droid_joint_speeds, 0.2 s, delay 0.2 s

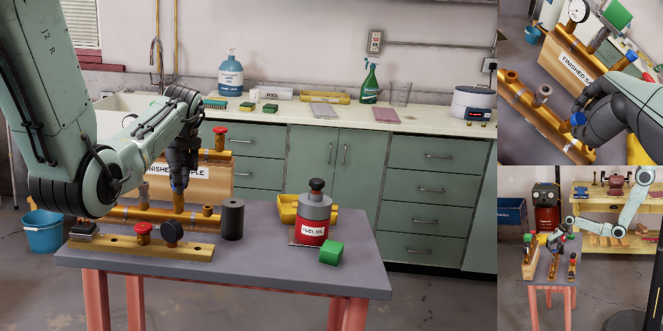R joints -7 13 91 13 -69 -21, 644 129 114, 0 0 -100, 89 45 0, 18, tips 15 35 148, 32 72 149, 4 72 149, -13 52 67. Torso joints 835. Base. Camera -210 -403 530, 87 35 -34, 39 -92 5

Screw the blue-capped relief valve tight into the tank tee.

[0.07, 0.04, -0.05, 0.22, -0.08, -0.37, 0.95, -0.039, -0.116, 0.030, 0.019, 0.047, 0.016, -0.014, 0.056, 0.025, 0.000, 0.000, 0.000, 0.000, 0.000, 0.000, 0.00]
